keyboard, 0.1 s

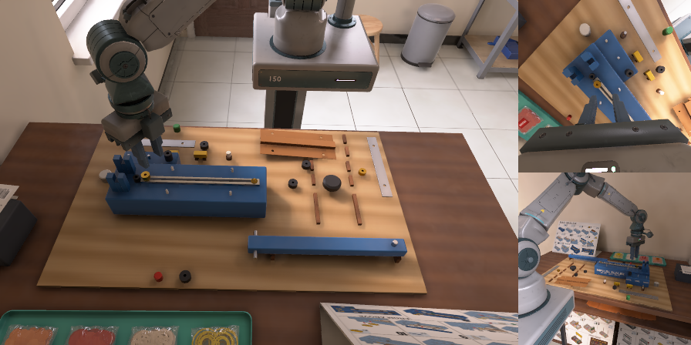R -200 498 445, -1 100 0, 56 0 83, 28. Base. Camera 646, 2 77 63, 100 -3 0

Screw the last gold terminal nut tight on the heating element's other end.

> d22 f3 w3 q9 z3
